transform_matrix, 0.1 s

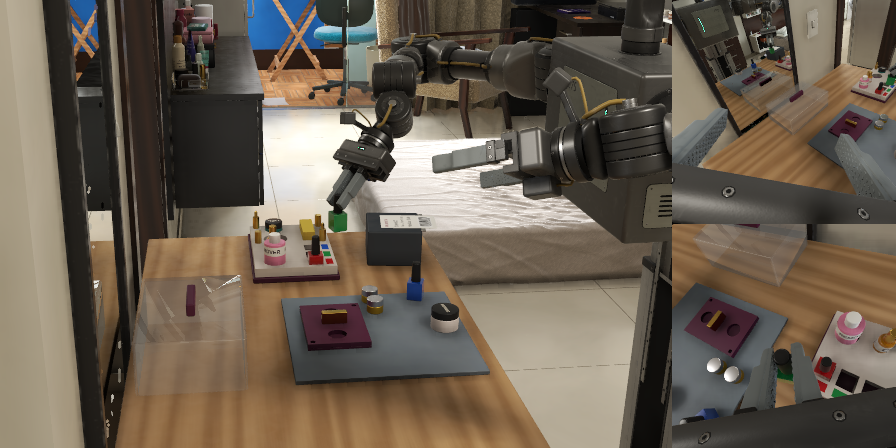R 515 -215 1007, 60 43 -67, 58 -81 0, 16. L 460 394 1244, 71 -62 -32, -70 -61 -38, 110. Base. Camera 801 1455 1577, -16 -93 -34, -99 16 1
right matrix: 0.548 0.584 0.599 0.515 0.390 -0.812 0.435 -0.215 0.740 -0.005 -0.673 1.007; gripper: 0.016
left matrix: -0.040 -0.701 0.712 0.460 -0.494 -0.605 -0.624 0.394 0.869 -0.376 -0.322 1.244; gripper: 0.110
base: 0.000 0.000 0.000

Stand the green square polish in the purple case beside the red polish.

right matrix: 0.607 0.434 0.665 0.537 0.289 -0.901 0.324 -0.261 0.740 -0.005 -0.673 1.008; gripper: 0.010
left matrix: -0.039 -0.701 0.712 0.460 -0.494 -0.606 -0.624 0.395 0.869 -0.376 -0.322 1.244
